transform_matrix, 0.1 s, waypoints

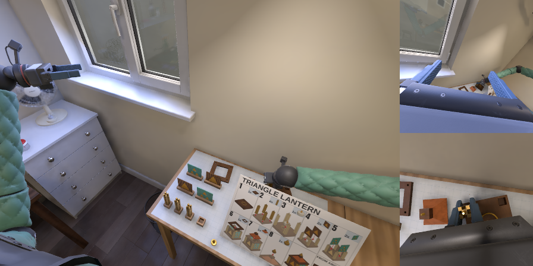R 756 -147 66, 49 11 -87, 21 -98 0, 18. L 588 608 607, 70 -71 -7, -69 -70 19, 110. Base. Camera 143 29 867, 70 23 -67, 31 -95 0
right matrix: 0.847 0.214 0.487 0.756 0.185 -0.977 0.107 -0.147 0.498 -0.001 -0.867 0.066; gripper: 0.018
left matrix: 0.187 -0.685 0.704 0.588 0.088 -0.702 -0.707 0.608 0.978 0.194 -0.071 0.607; gripper: 0.110
base: 0.000 0.000 0.000

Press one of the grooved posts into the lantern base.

right matrix: 0.842 0.223 0.491 0.754 0.193 -0.975 0.113 -0.147 0.504 0.000 -0.864 0.070; gripper: 0.000
left matrix: 0.185 -0.686 0.704 0.586 0.087 -0.702 -0.707 0.608 0.979 0.192 -0.070 0.608
